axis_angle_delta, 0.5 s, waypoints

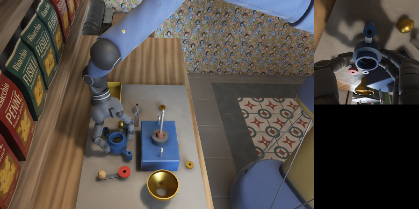R 935 -214 57, -14 34 -93, -93 -37 0, 65, tips 0 -44 176, 15 44 178, -15 43 178. Camera 1049 345 843, -29 -63 -72, -93 36 7

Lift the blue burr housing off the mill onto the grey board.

position: -0.1 -0.1 -1.6; rotation: -0.42 -0.81 0.41 0.3; gripper: 5.0; thumb: 0.0 2.5 -0.5; index: 0.0 -1.9 -0.3; middle: 0.0 -1.9 -0.3
